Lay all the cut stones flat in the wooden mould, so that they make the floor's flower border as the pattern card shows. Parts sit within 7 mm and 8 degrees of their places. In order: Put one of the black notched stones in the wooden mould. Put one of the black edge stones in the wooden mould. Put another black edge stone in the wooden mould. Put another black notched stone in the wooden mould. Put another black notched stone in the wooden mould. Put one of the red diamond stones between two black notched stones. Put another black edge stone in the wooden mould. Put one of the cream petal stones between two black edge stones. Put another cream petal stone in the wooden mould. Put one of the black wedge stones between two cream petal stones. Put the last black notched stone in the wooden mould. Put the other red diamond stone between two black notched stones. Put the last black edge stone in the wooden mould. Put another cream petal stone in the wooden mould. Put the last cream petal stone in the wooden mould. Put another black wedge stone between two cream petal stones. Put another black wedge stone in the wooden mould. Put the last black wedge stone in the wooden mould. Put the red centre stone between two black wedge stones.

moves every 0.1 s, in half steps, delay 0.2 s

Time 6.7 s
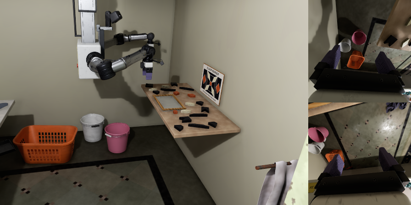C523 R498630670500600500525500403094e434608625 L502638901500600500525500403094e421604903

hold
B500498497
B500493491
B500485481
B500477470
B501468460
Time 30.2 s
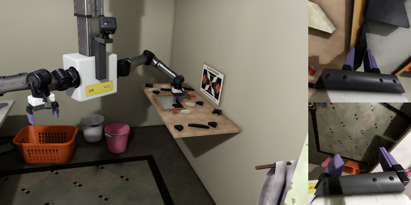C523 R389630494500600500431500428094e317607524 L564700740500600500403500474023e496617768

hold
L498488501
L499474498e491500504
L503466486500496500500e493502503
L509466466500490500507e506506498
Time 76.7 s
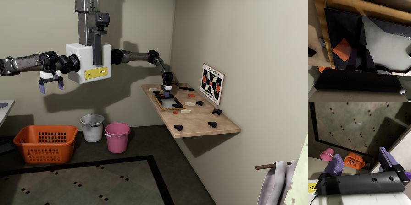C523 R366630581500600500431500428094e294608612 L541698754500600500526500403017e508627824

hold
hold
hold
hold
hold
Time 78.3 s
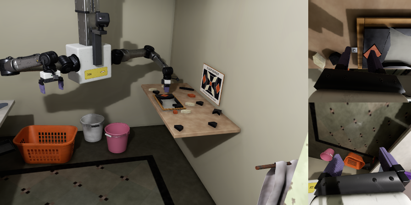C523 R366630581500600500431500428094e294608612 L542692780500600500502500400046e493617842

L505500607503528501500e455478532
L505500607501528502500e454480531
L506500606500528500500e455482528
L505504607500528500500
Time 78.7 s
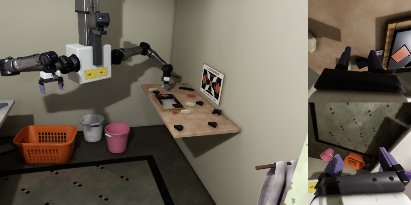C523 R366630581500600500431500428094e294608612 L543692802500600500483500401046e483612849

L504504605500528500500
L505510598500526500500
L504514585502522499500
L505518561502516499500
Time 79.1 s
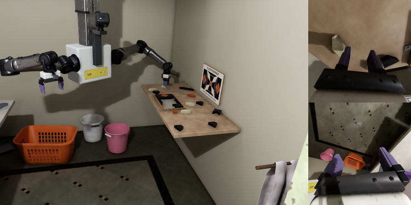C523 R366630581500600500431500428094e294608612 L544692824500600500464500407046e476610853

L501518537500510500500
L501514517
L501508508500502500500
hold
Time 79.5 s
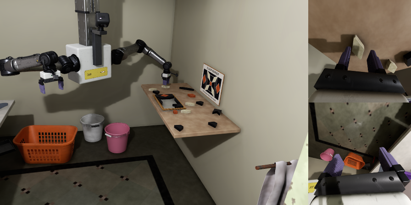C523 R366630581500600500431500428094e294608612 L545696835500600500454500411046e476610853

L500500500
hold
hold
hold
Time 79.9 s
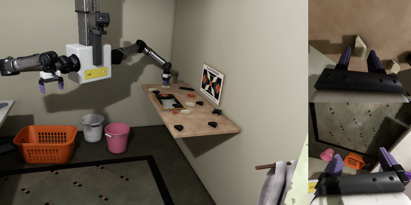C523 R366630581500600500431500428094e294608612 L545696836500600500454500411046e476610853

L501508497
L500516496
L500520496
L499518498
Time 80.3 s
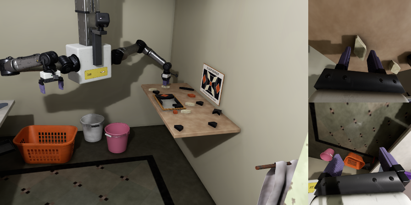C523 R366630581500600500431500428094e294608612 L545698835500600500454500411046e476610853

L500514500
L500508500500500500479
hold
L500498500
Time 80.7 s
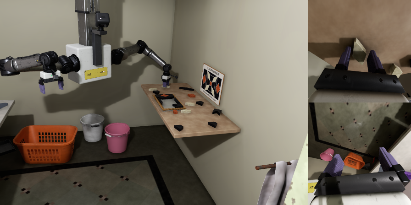C523 R366630581500600500431500428094e294608612 L545701835500600500454500411046e478611852

hold
hold
hold
L500486500
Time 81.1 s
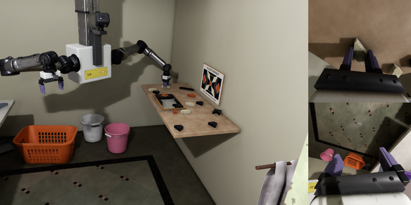C523 R366630581500600500431500428094e294608612 L545701835500600500454500411033e478611852

L499470498
L503456486500492500500
L505450465500482500500e489494505
L508456433500472500500e506504498
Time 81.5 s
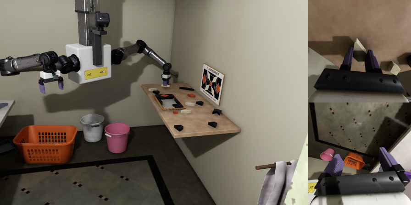C523 R366630581500600500431500428094e294608612 L545696834500600500456500410033e476610853

L512470406500464500500
L514486390500462500500
L513494388500460500500
L512498390500460500500
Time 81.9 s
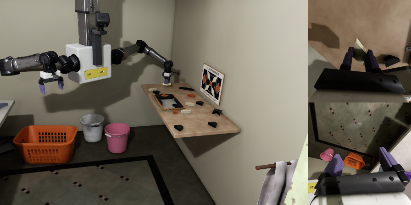C523 R366630581500600500431500428094e294608612 L547689817500600500478500402033e480611851

L512500390500460500500
L514500390500460500500
L513500388500462500500
L513500388498462501500
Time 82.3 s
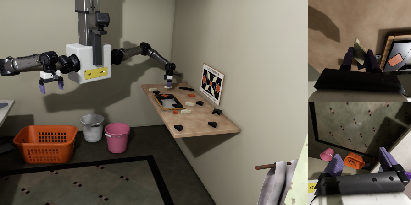C523 R366630581500600500431500428094e294608612 L549689794500600501506501400033e491615844

L512500390497460499500
L512500390499460498500
L514502392500462500500
L513506399500462500500
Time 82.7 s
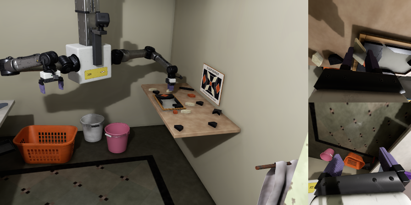C523 R366630581500600500431500428094e294608612 L552689771500600500533500406033e502622833

L510510411500466500500
L505512437500472500500
L503514462500480500500
L504508483499488498500
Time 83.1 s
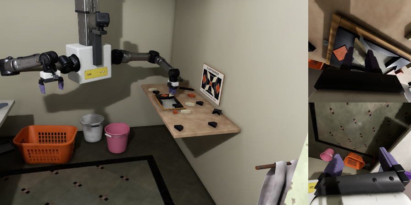C523 R366630581500600500431500428094e294608612 L554691752500600500557501417033e511628820

L501504493
L501500497500498500500
hold
hold
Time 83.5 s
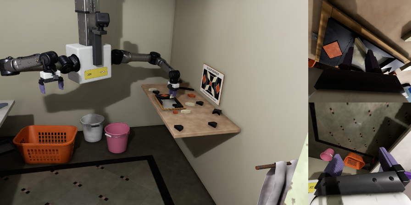C523 R366630581500600500431500428094e294608612 L554692751500600500560500420033e512629818

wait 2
L499502503
L499504503498498501500
L499508503
L501510502e503494497
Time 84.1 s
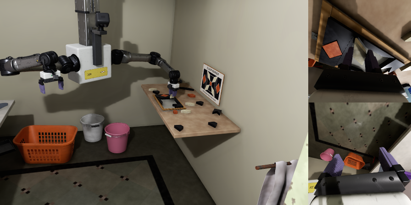C523 R366630581500600500431500428094e294608612 L554692751500600500560500420033e512629818

L500510500
L500510500
L498512501
L500512500
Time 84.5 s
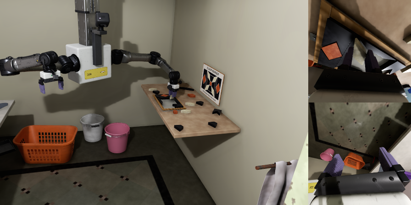C523 R366630581500600500431500428094e294608612 L554695751500600500560500420033e512628818

L502510499
L503508503
L503506507
L503504507
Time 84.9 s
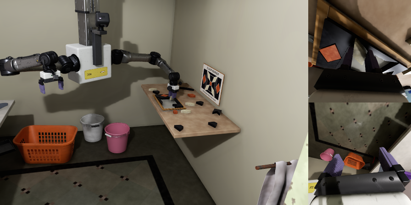C523 R366630581500600500431500428094e294608612 L554697751500600500560500420033e512629818

L502502504500500500510
L500500500500500500506
hold
L500500500
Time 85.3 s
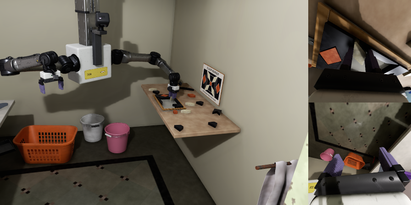C523 R366630581500600500431500428094e294608612 L555698752500600500561500420033e512629818

hold
hold
hold
hold
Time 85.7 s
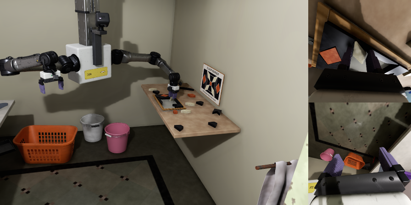C523 R366630581500600500431500428094e294608612 L555698752500600500561500420039e512629818

L491484510
L480468528500502500507
L463466555
L447478575
L437490586
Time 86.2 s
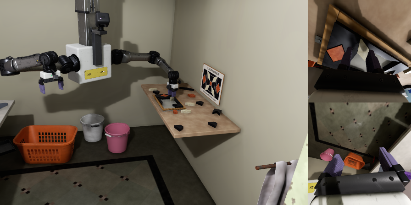C523 R366630581500600500431500428094e294608612 L551693757500600500560500420039e508626824

L435496587
L437500586501502502500
L437500586
L438500588e424462561
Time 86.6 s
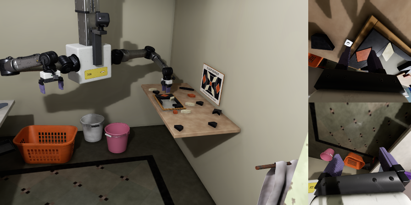C523 R366630581500600500431500428094e294608612 L538691775500600500559500420046e495618839

L438502588e422464555
L437504586500502500500
L438504583
L443510579
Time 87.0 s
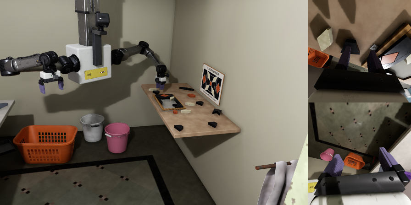C523 R366630581500600500431500428094e294608612 L525692793500600500559500419046e480609851

L449514570
L465518550e461484515
L478518531e476496510
L491514515
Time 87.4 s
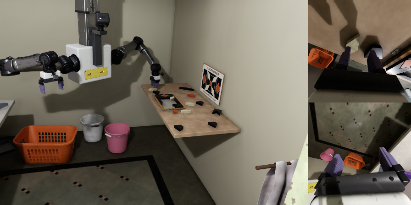C523 R366630581500600500431500428094e294608612 L514694807500600500558500419046e467603856

L496508506
L498502501
hold
hold
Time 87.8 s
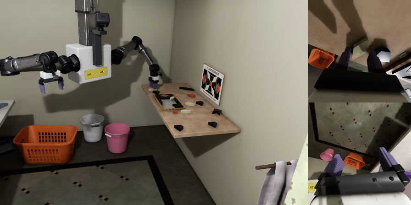C523 R366630581500600500431500428094e294608612 L513696809500600500558500419046e466603856

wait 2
L501508502
L500516504502502499500
L500522504
L499520503
L500514500
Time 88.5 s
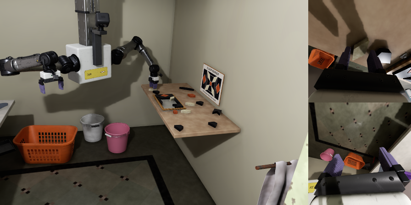C523 R366630581500600500431500428094e294608612 L513698809500600501558501418046e468603856

L500508500500498500479
hold
L500500500500500500500
hold
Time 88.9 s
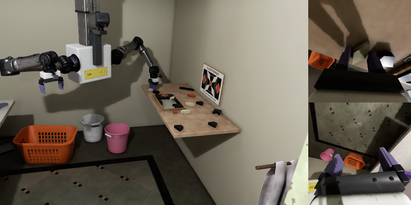C523 R366630581500600500431500428094e294608612 L513701810500600501558501419046e469604856

hold
hold
L500484500
L501468497
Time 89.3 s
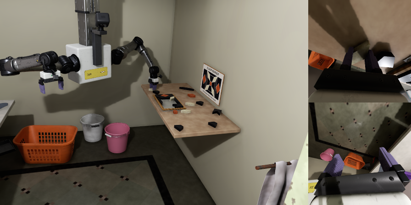C523 R366630581500600500431500428094e294608612 L513701810500600501558501418033e469604856

L505454487500504500500
L509450470500510500500
L518458440500520500500
L525470415500528500500e549528483
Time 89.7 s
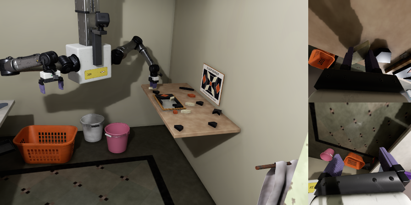C523 R366630581500600500431500428094e294608612 L514694808500600501556500417033e467602856

L527484401500532500500
L529494400500532500500
L527500401498534501500
L528500403498534501500
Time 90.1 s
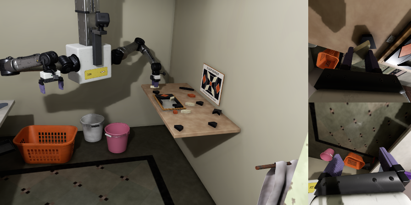C523 R366630581500600500431500428094e294608612 L518689791500600501539501408033e479608851

L527500401499532498500
L527500401499532498500
L527502401500532500500
L526502404500532500500
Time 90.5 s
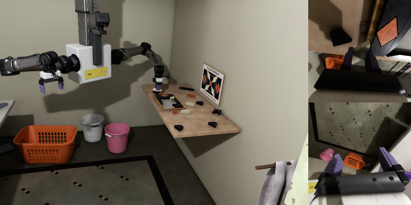C523 R366630581500600500431500428094e294608612 L525689768501600500514500401033e495617840

L525506411500530500500
L523510421500526500500
L517512443500518500500
L511512465499512498500
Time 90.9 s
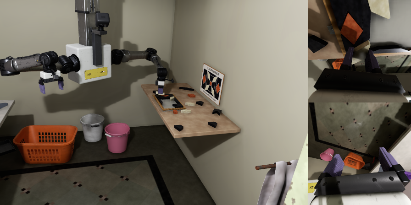C523 R366630581500600500431500428094e294608612 L529690752500600500495500400033e507626826

L504508485
L502506495
L499502498500502500500
hold
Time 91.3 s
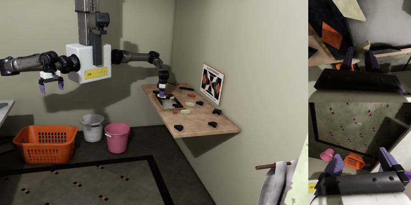C523 R366630581500600500431500428094e294608612 L531692745501600500487500401033e510628822

L500498500
hold
hold
hold
L500500500
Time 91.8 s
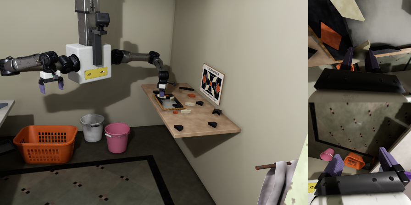C523 R366630581500600500431500428094e294608612 L531692745501600500486500401033e510628822

L501504502
L503506501
L503508501
L502510499
L500512500
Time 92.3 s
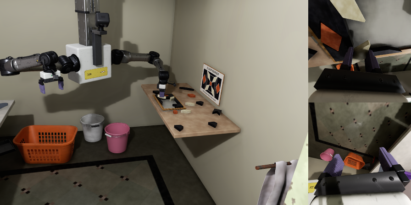C523 R366630581500600500431500428094e294608612 L532693745501600500486500401033e510629821

L500512500
L500512500
L500512500
L496508502
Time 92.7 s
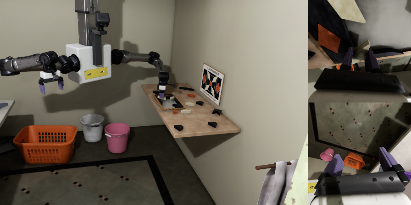C523 R366630581500600500431500428094e294608612 L532696745501600500486500401033e510629821

L494506502
hold
L499502503501500502510
L500500500500500500506
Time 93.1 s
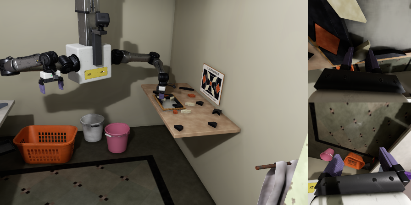C523 R366630581500600500431500428094e294608612 L531697745501600500486500401033e510630821

L500500500
hold
hold
hold
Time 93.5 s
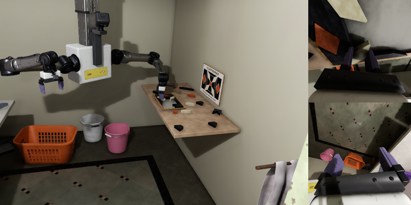C523 R366630581500600500431500428094e294608612 L531697745501600500486500401039e510630821

hold
hold
L497484514501510502500
L493470534501522502518
L489468566500532500500
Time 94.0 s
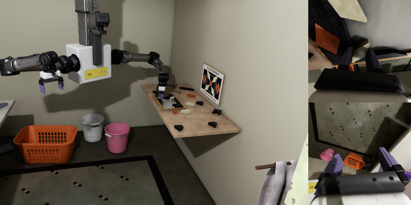C523 R366630581500600500431500428094e294608612 L531696746500600500484500401039e509629822

L484478590500536500500
L480490605500538500500
L480498605500540500500
L481502604501540502500e434460563
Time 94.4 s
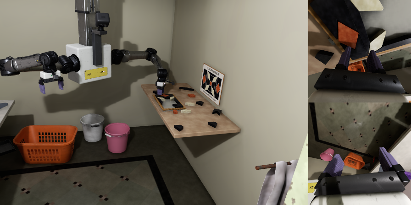C523 R366630581500600500431500428094e294608612 L527691765501600500457500410057e500620835

L481504602501538502500
L482510595500536500500
L482516586500534500500
L489518559500532500500
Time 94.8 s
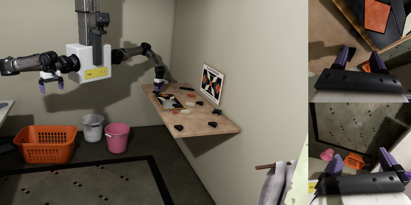C523 R366630581500600500431500428094e294608612 L523693785500600500435500424057e486612847

L493518535501526502500
L498514516500516500500
L499506507500508500500
L499502503
